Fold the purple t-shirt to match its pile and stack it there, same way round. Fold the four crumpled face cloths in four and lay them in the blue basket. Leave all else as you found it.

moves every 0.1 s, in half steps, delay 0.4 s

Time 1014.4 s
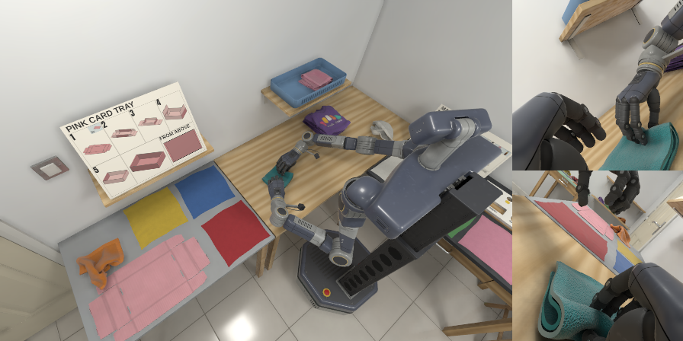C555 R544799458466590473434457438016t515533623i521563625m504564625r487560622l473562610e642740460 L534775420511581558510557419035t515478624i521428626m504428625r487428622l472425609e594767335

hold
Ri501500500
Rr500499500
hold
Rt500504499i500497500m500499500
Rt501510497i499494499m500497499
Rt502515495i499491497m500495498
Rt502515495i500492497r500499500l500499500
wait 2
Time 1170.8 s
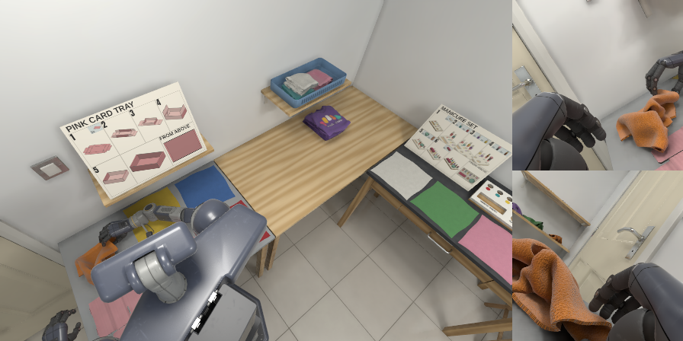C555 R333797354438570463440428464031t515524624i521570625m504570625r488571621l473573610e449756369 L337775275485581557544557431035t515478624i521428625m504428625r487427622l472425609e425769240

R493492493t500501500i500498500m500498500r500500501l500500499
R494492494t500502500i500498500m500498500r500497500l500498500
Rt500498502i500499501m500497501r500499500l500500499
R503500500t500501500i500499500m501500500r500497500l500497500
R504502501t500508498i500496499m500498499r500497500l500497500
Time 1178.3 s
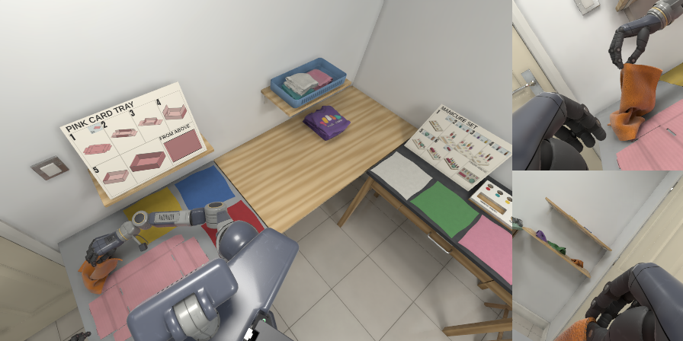C555 R351765319445573459442432455000t516543622i521557625m504556624r488553622l472555609e466743362 L362775253484580557544558431035t515478624i521428625m504428625r487427622l472425609e448769220

hold
hold
hold
hold
hold
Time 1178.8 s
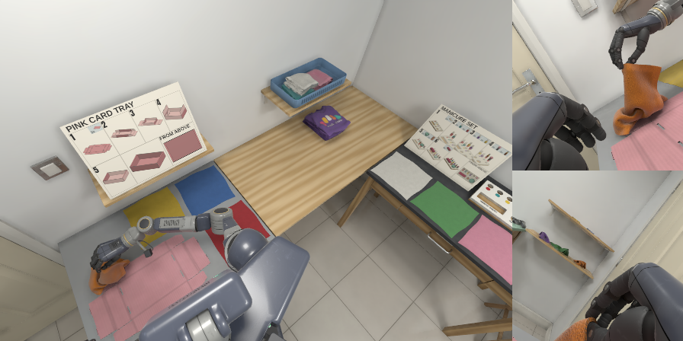C555 R351766318446573458442432456000t516543622i521557625m504556624r488553622l472555609e469743359 L363776252485581557544557431035t515478624i521428625m504428625r487427622l472425609e451769217

hold
hold
hold
hold
hold
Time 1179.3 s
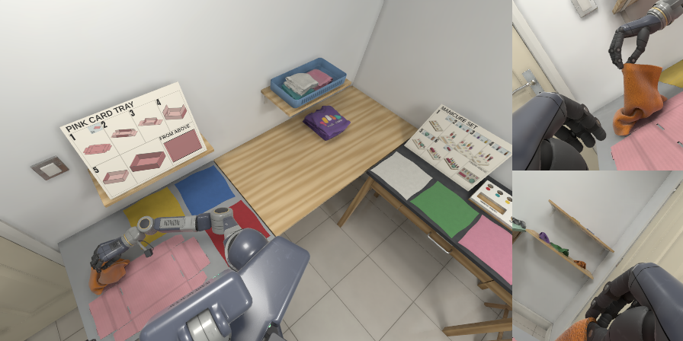C555 R352765318446573459442432456000t516543622i521557625m504556624r488553622l472555609e469743359 L363775252485581557544557431035t515478624i521428625m504428625r487427622l472425609e452769216

hold
hold
hold
hold
hold
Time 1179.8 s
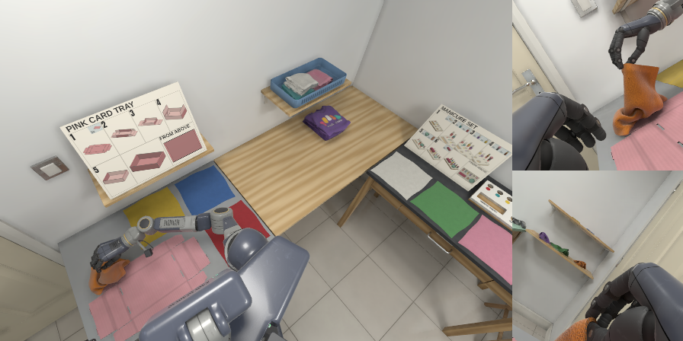C555 R352765318446573459442432455000t516543622i521557625m504556624r488553622l472555609e469743359 L364775252485581557544557431035t515478624i521428625m504428625r487427622l472425609e452769216

hold
hold
hold
hold
hold
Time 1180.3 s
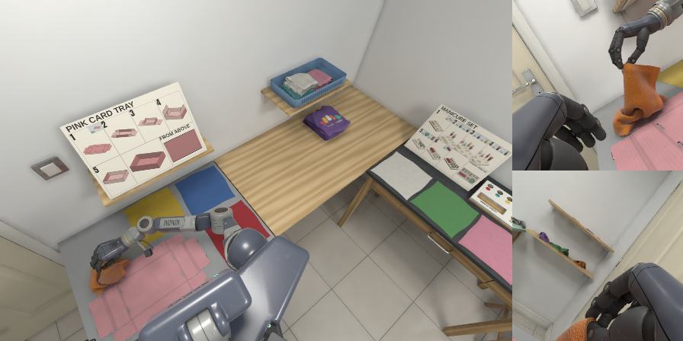C555 R352765318446573459442432456000t516543622i521557625m504556624r488553622l472555609e469743359 L363775252485581557544557431035t515478624i521428625m504428625r487427622l472425609e452769216

hold
hold
hold
hold
hold
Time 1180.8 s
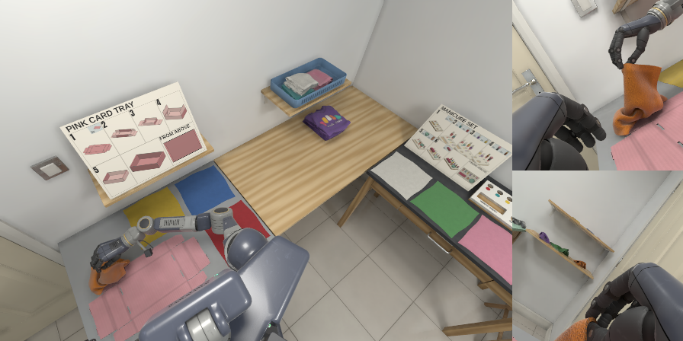C555 R352765318446573459442432456000t516543622i521557625m504556624r488553622l472555609e469743359 L363775252485581557544557431035t515478624i521428625m504428625r487427622l472425609e452769216

hold
hold
hold
hold
hold
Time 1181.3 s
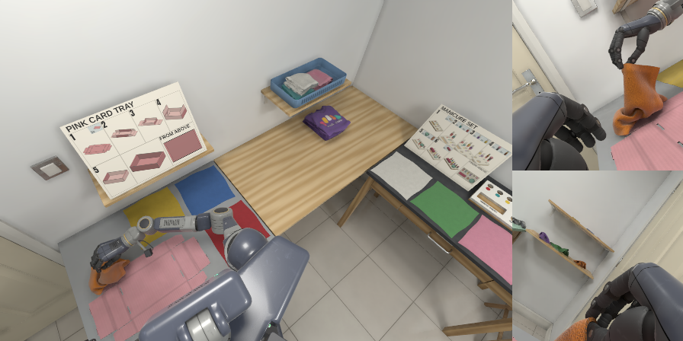C555 R352765318446573459442432456000t516543622i521557625m504556624r488553622l472555609e469743359 L363775252485581557544557431035t515478624i521428625m504428625r487427622l472425609e452769216

hold
hold
Re499506493
Re500520480
Re500528472
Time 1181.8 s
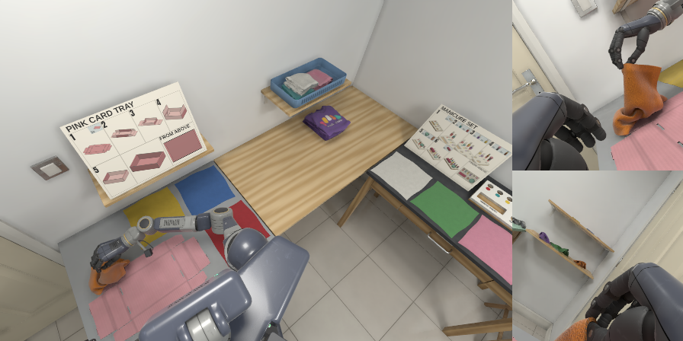C555 R352765318446573459442432456000t516543622i521557625m504556624r488553622l472555609e469743359 L363775252485581557544557431035t515478624i521428625m504428625r487427622l472425609e452769216

Re499528467
Re497528466
Re497526466
Re494524466
Re493522465
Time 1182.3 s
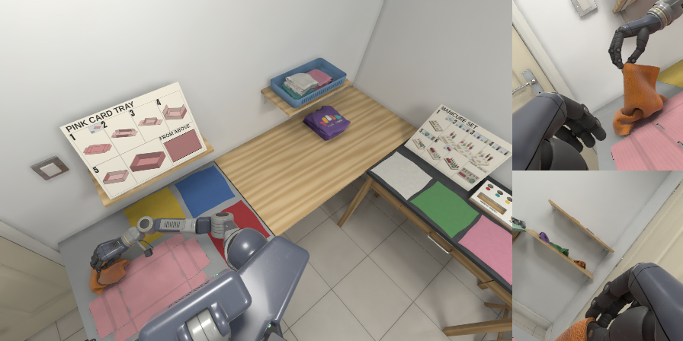C555 R352765318446573459442432456000t516543622i521557625m504556624r488553622l472555609e470748354 L363775252485581557544557431035t515478624i521428625m504428625r487427622l472425609e452769216

Re492520463
Re492518463
Re490516465
R506488500e492510475
R511464500503498497500e496498496
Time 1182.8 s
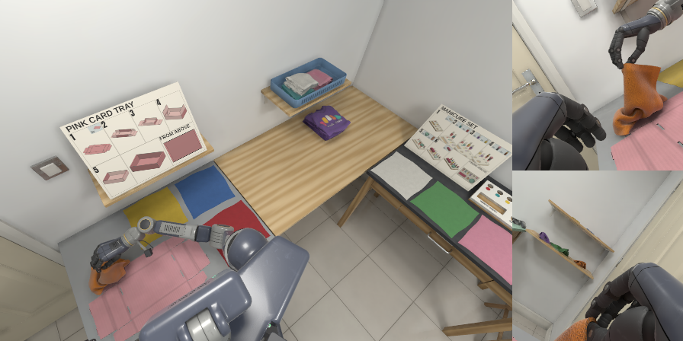C555 R352765318446573459442432455000t516543622i521557625m504556624r488553622l472555609e469754344 L363775252485581557544557431035t515478624i521428625m504428625r487427622l472425609e452769216

R517446500504498496500e497490514
R518438501504498496500
R518438501503496494500
R517440500503496494500
R518440501503496494500
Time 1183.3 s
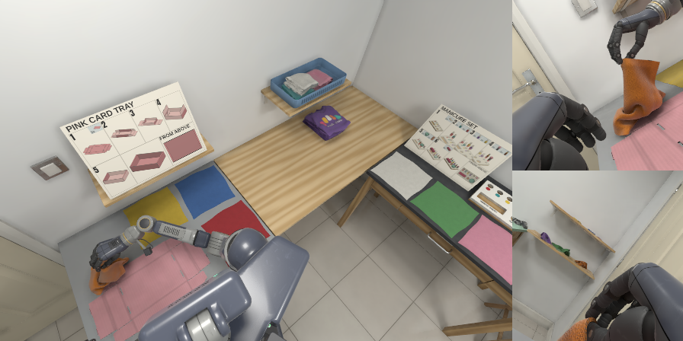C555 R354759318447575459441433454000t516543622i521557625m504556624r488553622l472555609e468756340 L363775252485581557544557431035t515478624i521428625m504428625r487427622l472425609e452769216

R518440501504496496500
R518440501504496496500
R517440500503496494500
R517440500503498494500
R518440501504498496500
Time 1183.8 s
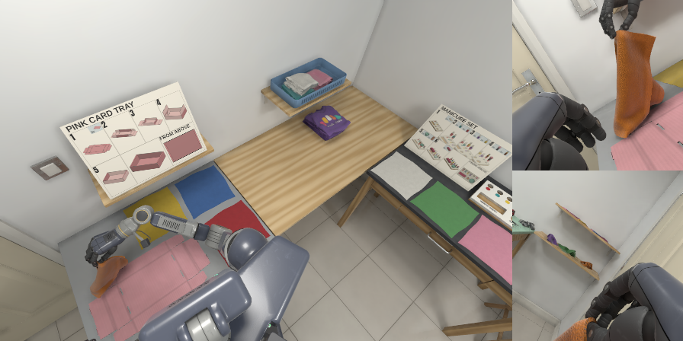C555 R358743318453579460440438450000t516543622i521557625m504556624r488553622l472555609e466751346 L363775252485581557544557431035t515478624i521428625m504428625r487427622l472425609e452769216

R520448506506500494500e492472528
R524466516510510493500e503478528
R527480524513516490500
R528484525514518489500
R527484524514518489500
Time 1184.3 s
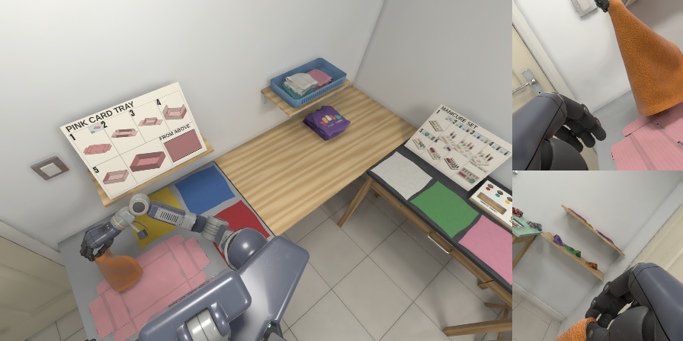C555 R363728319457582463437443446000t516543622i521557625m504556624r488553622l472555609e462744353 L363775252485581557544557431035t515478624i521428625m504428625r487427622l472425609e452769216

R525486525514520489500
R525486525516520490500
R525484525516518490500
R525484525516518487500
R525484525516518487500
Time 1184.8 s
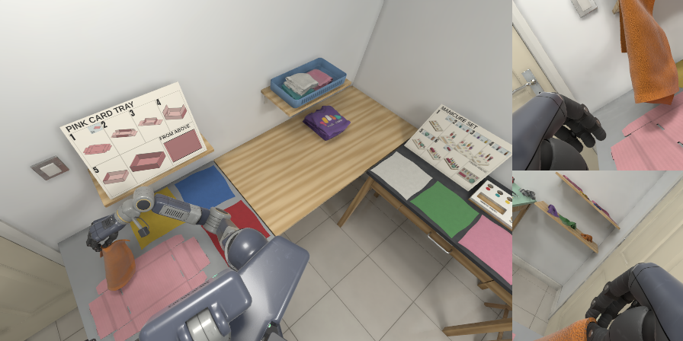C555 R371723328462591483422459453000t516543622i521557625m504556624r488553622l472555609e465740359 L363775252485581557544557431035t515478624i521428625m504428625r487427622l472425609e452769216

R525484525514518489500
R525486525516518490500
R524490516514520494500
R520496500511522503500
R517500489510524510500e511508500
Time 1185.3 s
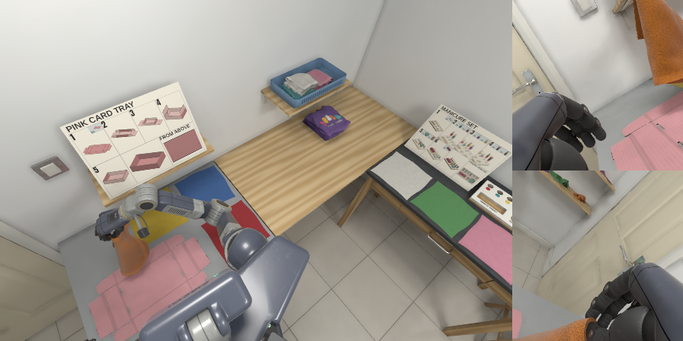C555 R378720336471596502411474463000t515542622i521557625m504556624r488553622l472555609e465733364 L363775252485581557544557431035t515478624i521428625m504428625r487427622l472425609e452769216

R517504483510524513500
R517504483508524514500
R516504484508524514500
R516504484510524513500
R514504483510524513500
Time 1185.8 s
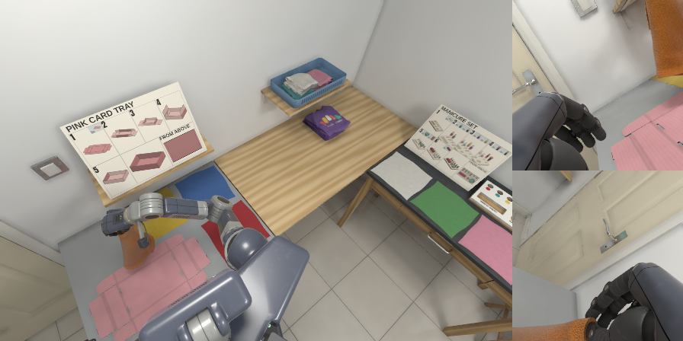C555 R382719336468593517406472478000t515542622i521557625m504556624r488553622l472555609e467733365 L363775252485581557544557431035t515478624i521428625m504428625r487427622l472425609e452769216

R516504484508524514500
R516504484508524514500
R513502487508520511500
R507500493
hold
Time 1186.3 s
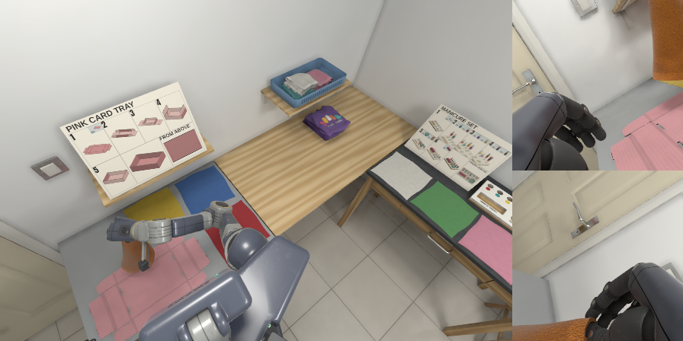C555 R386720332462586534408460499000t515543622i521557625m504556624r488553622l472555609e466737362 L363775252485581557544557431035t515478624i521428625m504428625r487427622l472425609e452769216

hold
hold
hold
hold
hold
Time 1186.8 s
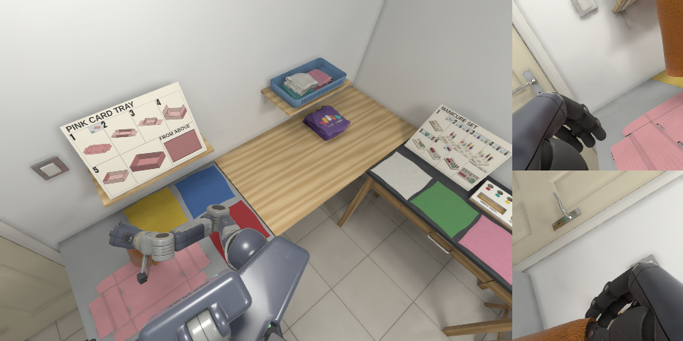C555 R387721331461583539410456504000t515543622i521556625m504556624r488553622l472555609e465738360 L363775252485581557544557431035t515478624i521428625m504428625r487427622l472425609e452769216

hold
hold
hold
hold
hold
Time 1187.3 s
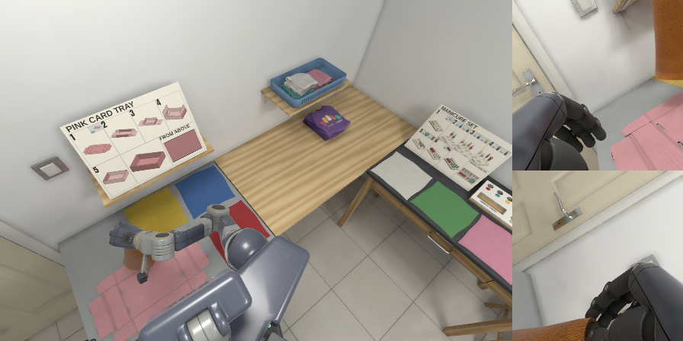C555 R387721331461583539410457504000t515543622i521556625m504556624r488553622l472555609e465738360 L363775252485581557544557431035t515478624i521428625m504428625r487427622l472425609e452769216

hold
hold
hold
hold
hold
